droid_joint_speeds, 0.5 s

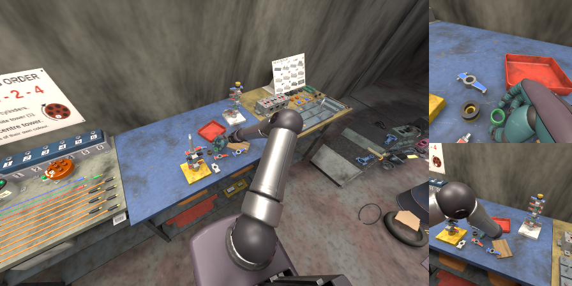R joints 43 67 26 81 45 32 -73, 614 -96 868, -9 49 -86, 98 18 0, 21, tips 14 22 124, 15 71 125, 7 44 74, -10 40 66, -22 39 59. Torso joints 755. Base. Head -19 48. Camera 17 126 1638, 63 -22 -75, -33 -94 0

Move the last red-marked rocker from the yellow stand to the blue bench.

[-0.03, -0.39, -0.01, 0.16, -0.09, 0.23, 0.19, 0.73, 0.002, -0.008, 0.000, 0.000, 0.010, 0.000, 0.000, 0.000, 0.000, 0.000, 0.000, 0.000, 0.000, 0.000, 0.000, 0.000, 0.000, 0.000, 0.000, 0.00, 0.00]
